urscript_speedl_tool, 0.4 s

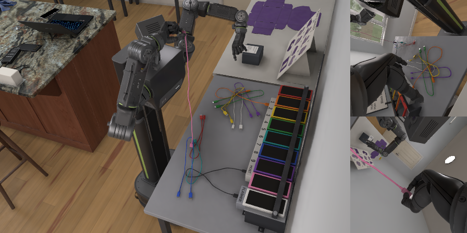R -39 678 1099, 98 3 19, -19 0 98, 1, tips 16 28 91, 16 46 91, 6 38 53, -9 36 46, -19 35 42. L 239 1155 1581, 32 91 -25, 68 -4 73, 61, tips 13 11 103, 13 -89 104, 5 -37 63, -8 -34 56, -18 -33 50. Base. Camera 1370, -8 71 70, 99 11 0

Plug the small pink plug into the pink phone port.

speedl(in_tool([-0.007, -0.002, -0.001, 0.00, -0.02, 0.00]), a=5) # right
rq_move(255) # right
set_thumb([-0.002, 0.000, -0.003]) # right
set_index([0.000, 0.000, 0.002]) # right
set_middle([0.000, 0.000, 0.000]) # right
set_ring([0.000, 0.000, 0.000]) # right
set_little([0.000, 0.000, 0.000]) # right
speedl(in_tool([0.000, 0.000, 0.000, 0.00, 0.00, 0.00]), a=5) # left
rq_move(61) # left
set_thumb([0.000, 0.000, 0.000]) # left
set_index([0.000, 0.000, 0.000]) # left
set_middle([0.000, 0.000, 0.000]) # left
set_ring([0.000, 0.000, 0.000]) # left
set_little([0.000, 0.000, 0.000]) # left
set_base([0.000, 0.000, 0.000])
